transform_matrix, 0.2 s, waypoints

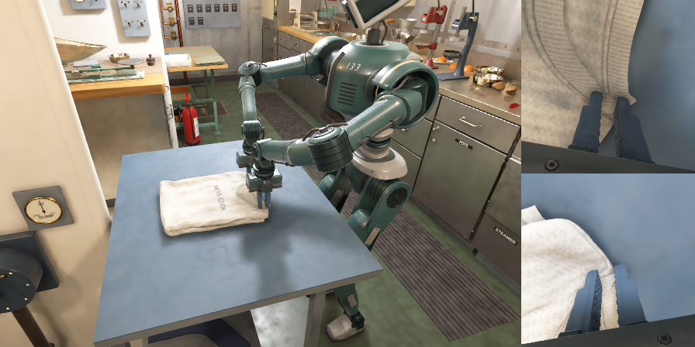R 398 -76 835, 0 0 -100, -100 0 0, 15. L 403 85 837, 1 -1 -100, -100 -1 -1, 14. Base. Camera 652 917 1490, -24 -82 -52, -96 28 0
right matrix: 0.004 -1.000 -0.003 0.398 -1.000 -0.004 0.003 -0.076 -0.003 0.003 -1.000 0.835; gripper: 0.015
left matrix: 0.007 -1.000 0.008 0.403 -1.000 -0.007 -0.006 0.085 0.006 -0.007 -1.000 0.837; gripper: 0.014
base: 0.000 0.000 0.000

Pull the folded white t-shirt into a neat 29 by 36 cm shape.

right matrix: 0.006 -1.000 -0.013 0.406 -1.000 -0.006 -0.004 -0.076 0.004 0.013 -1.000 0.833; gripper: 0.008
left matrix: 0.009 -1.000 0.007 0.410 -1.000 -0.009 -0.009 0.085 0.009 -0.007 -1.000 0.835; gripper: 0.007
